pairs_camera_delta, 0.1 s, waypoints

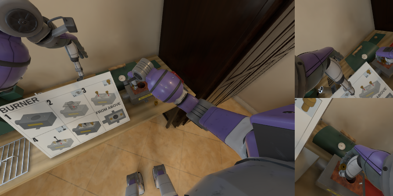R -79 -74 617, 0 56 83, -47 -73 50, 17, tips 15 30 124, 24 63 126, 6 63 125, -10 41 57. L -248 -130 387, 0 56 83, 25 80 -54, 96, tips 15 12 123, 21 -106 124, 4 -106 125, -13 -107 122. Base. Head -14 56. Camera 580, 0 -56 -83

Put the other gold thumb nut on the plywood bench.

R: position x=+21 y=+21 z=-39 rotation rx=+0.2 ry=-0.1 rz=-0.5 grip=-15 thumb thumb_x=+2 thumb_y=+19 thumb_z=-6 index index_x=-2 index_y=-11 index_z=-4 middle middle_x=-1 middle_y=-9 middle_z=-4 ring ring_x=+0 ring_y=+0 ring_z=+0 | L: position x=+0 y=+1 z=+1 | base forward=+0 left=+0 turn_left=+0.0 | head pan=+0.5 tilt=-0.7
